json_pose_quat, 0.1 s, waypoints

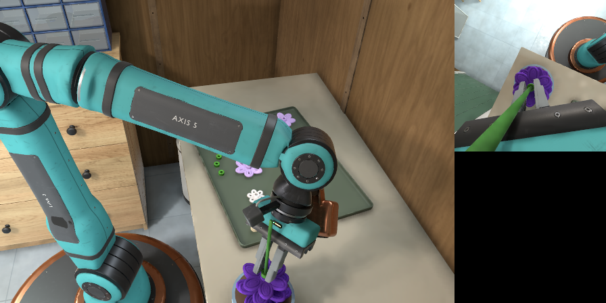R 336 -324 145, -37 -20 -91, -46 89 -1, 16. Camera 129 -660 785, 28 68 -67, 93 -38 -1
{"arm": {"position": [0.336, -0.324, 0.145], "rotation": [0.208, 0.228, -0.949, 0.056], "gripper": 0.016}}

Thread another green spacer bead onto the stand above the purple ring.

{"arm": {"rotation": [0.208, 0.227, -0.950, 0.056], "gripper": 0.025}}
